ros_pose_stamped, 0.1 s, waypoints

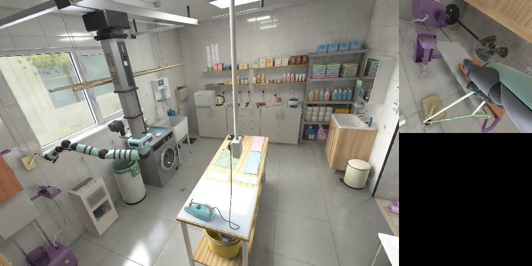R 771 393 1343, 99 -5 -15, -4 82 -56, 0, tips 56 100 78, 22 53 77, 5 53 77, -12 51 76, -29 49 68. Base. Camera -1203 1159 2083, 41 -82 -41, -91 -40 -11
pose: {position: {x: 0.7709, y: 0.3932, z: 1.3427}, orientation: {x: -0.208, y: 0.729, z: -0.211, w: 0.617}}
gripper: {position: 0.0000}
thumb: {thumb_x: 0.0556, thumb_y: 0.0999, thumb_z: 0.0777}
index: {index_x: 0.0224, index_y: 0.0533, index_z: 0.0770}
middle: {middle_x: 0.0050, middle_y: 0.0529, middle_z: 0.0769}
ring: {ring_x: -0.0121, ring_y: 0.0511, ring_z: 0.0757}
little: {little_x: -0.0293, little_y: 0.0490, little_z: 0.0683}
base: {forward: 0.0000, left: 0.0000, turn_left: 0.000}

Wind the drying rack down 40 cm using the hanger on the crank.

pose: {position: {x: 0.7804, y: 0.3717, z: 1.3377}, orientation: {x: -0.235, y: 0.728, z: -0.230, w: 0.601}}
index: {index_x: 0.0223, index_y: 0.0524, index_z: 0.0765}
middle: {middle_x: 0.0050, middle_y: 0.0528, middle_z: 0.0767}
ring: {ring_x: -0.0120, ring_y: 0.0505, ring_z: 0.0750}
little: {little_x: -0.0292, little_y: 0.0489, little_z: 0.0690}
base: {forward: 0.0001, left: 0.0000, turn_left: 0.000}
